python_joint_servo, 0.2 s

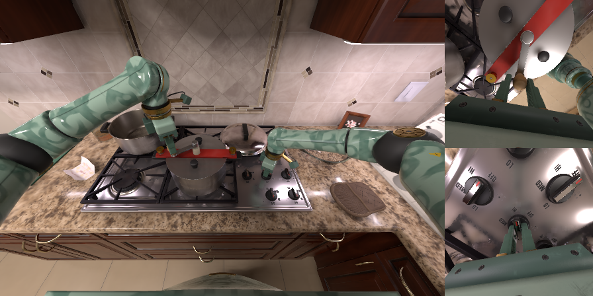R joints 83 29 -113 73 110 -72 7, 513 -201 35, 0 1 -100, -86 51 0, 13. L joints 78 35 -64 101 135 -140 -124, 453 167 262, 0 0 -100, -87 -49 0, 31. Torso joints 465. Base. Head 0 45. Camera 111 1 596, 71 0 -71, 0 -100 0
right.servo_j([1.456, 0.498, -1.973, 1.281, 1.923, -1.260, 0.125])
right.gripper.move(0.013)
left.servo_j([1.361, 0.602, -1.123, 1.770, 2.362, -2.446, -2.159])
left.gripper.move(0.031)
torso.move(0.465)
base.move(0.000, 0.000, 0.000)
head.move(0.001, 0.785)

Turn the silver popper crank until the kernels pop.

right.servo_j([1.456, 0.499, -1.972, 1.273, 1.928, -1.265, 0.121])
right.gripper.move(0.000)
left.servo_j([1.362, 0.600, -1.124, 1.767, 2.361, -2.447, -2.158])
